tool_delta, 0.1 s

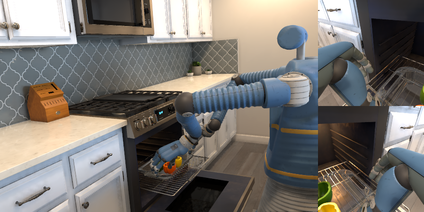R 175 726 1909, -48 87 11, -1 -13 99, 85, tips 26 19 198, 37 130 200, 7 130 200, -22 131 194. L -33 713 1564, -29 90 34, 87 10 47, 85, tips 26 -19 198, 37 -131 200, 7 -130 199, -22 -131 194. Camera 1284, -2 20 98, 100 7 0

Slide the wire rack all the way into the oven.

R478452471498494486501t500500500i500500500m500499500r500500500 L462490455496486508501t500500500i500500501m500500500r500500500
